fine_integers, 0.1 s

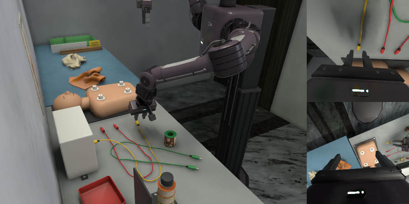R 400 -191 1216, 0 0 -100, 0 100 0, 110. L 483 155 864, 8 -48 -87, 98 19 -1, 27. Base. Camera 581 1054 1448, -15 -86 -49, -98 17 1
40035,-19100,121619,0,-31408,-15,11000,48268,15500,86415,17315,20958,-4663,2675,0,0,0

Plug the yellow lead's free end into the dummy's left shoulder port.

40051,-19133,121599,1,-31405,-38,11000,48272,14602,85123,17634,20596,-4852,2675,-8,-4,0
